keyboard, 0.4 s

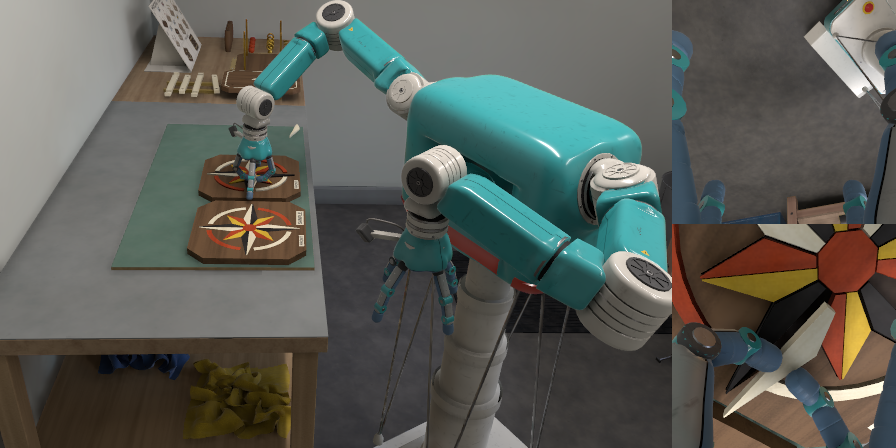R -170 756 1512, -3 100 5, 100 3 -1, 9, tips 0 -11 111, 87 0 116, 0 11 111, -90 0 114. L 154 595 809, 0 100 0, -54 0 84, 126, tips 0 73 123, 73 0 123, 0 -73 123, -73 0 123. Base. Camera 793, 3 50 87, 100 -5 0

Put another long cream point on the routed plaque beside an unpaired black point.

R> f7 k1 x9
